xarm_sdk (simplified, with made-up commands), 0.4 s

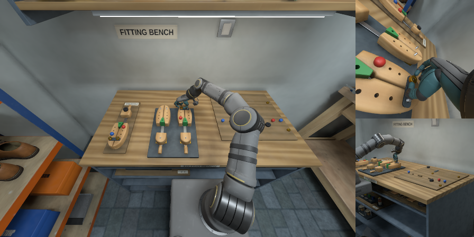R 589 136 60, 0 0 -100, 31 95 0, 12, tips 14 22 90, 14 57 92, 6 37 62. Base. Head 0 49. Camera 18 159 623, 65 0 -76, 0 -100 0
arm.set_servo_cartesian([589.1, 136.3, 59.9, -179.9, -0.2, 161.8])
arm.set_gripper_position(128)
arm.move_thumb(13.9, 22.2, 90.3)
arm.move_index(14.3, 57.0, 91.8)
arm.move_middle(5.6, 36.9, 62.2)
base.move(0.0, 0.0, 0.0)
head.move(0.1, 49.4)

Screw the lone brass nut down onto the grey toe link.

arm.set_servo_cartesian([589.1, 135.7, 60.5, -180.0, -0.4, 161.3])
arm.set_gripper_position(48)
arm.move_thumb(14.9, 27.2, 90.3)
arm.move_index(15.3, 52.0, 91.8)
arm.move_middle(5.6, 36.7, 61.5)
base.move(0.0, -0.1, 0.0)
